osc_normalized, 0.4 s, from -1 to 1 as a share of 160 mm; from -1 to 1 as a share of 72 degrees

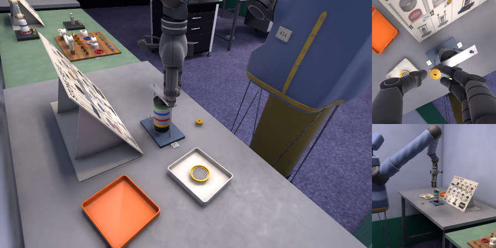R 682 -12 1004, -1 1 -100, -55 -83 0, 30, tips 0 -27 177, 15 25 178, -15 26 178. Base. Camera 968 431 1347, -47 -60 -65, -82 56 8

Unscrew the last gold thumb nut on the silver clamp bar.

[0.006, -0.009, -0.001, -0.006, 0.003, -0.590, 0.60, 0.000, 0.000, 0.000, 0.000, 0.000, 0.000, 0.000, 0.000, 0.000, 0.000, 0.000, 0.000]
